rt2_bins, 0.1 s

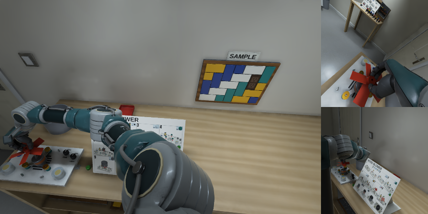R 699 -391 1033, 2 3 -100, 99 13 2, 19, tips 16 30 124, 24 65 125, 7 63 124, -11 43 56, -22 42 51. Base. Head -83 43. Camera 65 -88 1629, 9 -73 -68, -99 -12 0

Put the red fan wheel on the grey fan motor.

0 127 128 126 127 128 128 245 127 127 128 128 128 128 128 128 128 128 128 128 128 128 128 128 128 128 128 128
